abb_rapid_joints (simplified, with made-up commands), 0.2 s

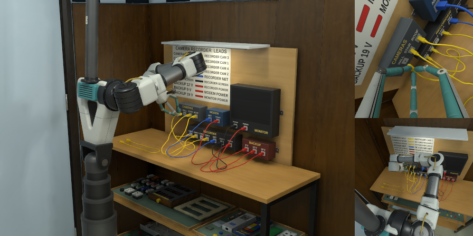R joints 111 5 -103 95 -120 78 95, 631 137 176, 71 1 -71, -71 -1 -71, 8, tips 0 -13 199, 7 4 198, -8 4 199. Torso joints 304. Base. Camera -1025 -1635 717, 66 71 -23, 73 -68 -1
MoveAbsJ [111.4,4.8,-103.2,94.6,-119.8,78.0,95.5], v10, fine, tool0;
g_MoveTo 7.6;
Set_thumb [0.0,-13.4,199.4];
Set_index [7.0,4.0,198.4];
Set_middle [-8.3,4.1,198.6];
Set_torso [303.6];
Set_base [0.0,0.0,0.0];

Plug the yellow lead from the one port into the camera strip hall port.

MoveAbsJ [111.3,4.8,-103.0,94.1,-119.4,77.9,95.1], v10, fine, tool0;
g_MoveTo 0.0;
Set_thumb [0.0,-13.4,199.3];
Set_index [-0.2,3.3,196.1];
Set_middle [-1.6,3.7,196.6];
Set_base [-0.1,0.0,0.0];
